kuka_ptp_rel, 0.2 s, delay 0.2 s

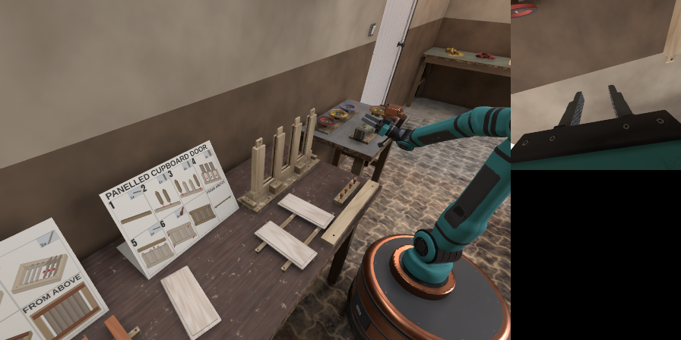R joints 45 -11 139 129 69 -141, 557 -262 219, 97 6 24, -6 100 1, 46. Base. Camera 195 1075 774, 51 -64 -58, -77 -64 3

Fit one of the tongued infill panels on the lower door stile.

PTP_REL {A1 -2.71, A2 -3.37, A3 -1.39, A4 -15.95, A5 -0.56, A6 13.16}
